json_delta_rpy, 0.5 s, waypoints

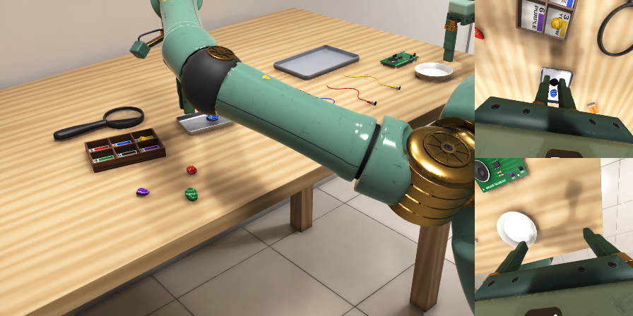R 559 -356 51, 0 0 -100, 0 -100 0, 110. L 706 300 55, 0 0 -100, 98 -21 0, 17. Camera -201 781 522, 72 -47 -50, -57 -82 -4

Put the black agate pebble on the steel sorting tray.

{"right": {"position": {"x": 0.0, "y": 0.3, "z": 0.1}}, "left": {"position": {"x": 4.9, "y": -20.3, "z": -21.7}, "rotation": {"roll": -0.7, "pitch": 0.1, "yaw": 0.0}, "grip": 0.13}}
